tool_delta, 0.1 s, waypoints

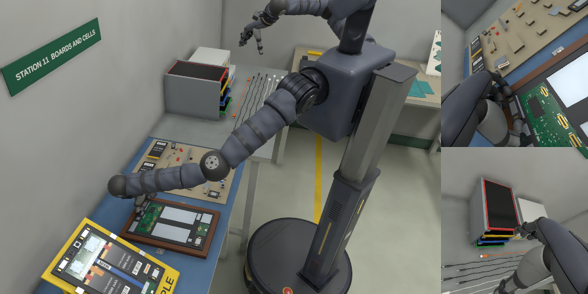R 156 529 1401, 0 100 0, -67 0 74, 96, tips 15 -12 123, 21 106 124, 4 106 125, -13 107 122, -28 104 102. L -238 940 850, 3 100 0, -24 0 -97, 29, tips 16 -17 107, 16 -77 108, 6 -43 74, -10 -39 65, -22 -39 59. Base. Camera 957, 3 61 79, 100 -5 0

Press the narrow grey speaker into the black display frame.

R500500500 L501521475490499500516t499510513i498487515m500500500r500499500l500500500 B500500500
